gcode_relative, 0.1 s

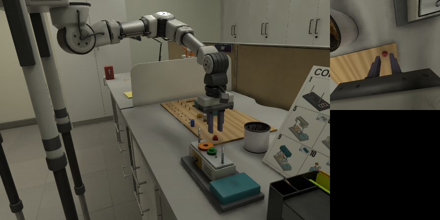R 643 -243 51, 0 0 -100, -100 0 0, 26. Base. Camera 263 -887 382, 28 90 -32, 94 -32 -7

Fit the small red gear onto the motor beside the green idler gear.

G91 G1 X0.0 Y0.1 Z-5.1
